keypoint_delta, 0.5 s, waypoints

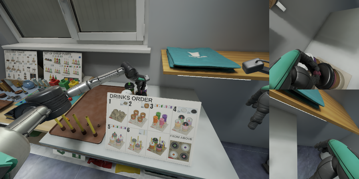R 378 259 209, 0 100 0, 68 0 74, 96, tips 15 -12 123, 21 106 124, 4 106 125, -13 107 122, -28 104 102. L 34 398 528, -3 100 2, -61 0 -79, 5, tips 15 -35 124, 23 -55 125, 7 -55 125, -10 -43 56, -22 -42 51. Base. Camera 554, -1 59 81, 100 2 0

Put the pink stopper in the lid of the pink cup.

L500508500502501504496501497t501490497i499505498m499505498r500500500l500500500 B500500500
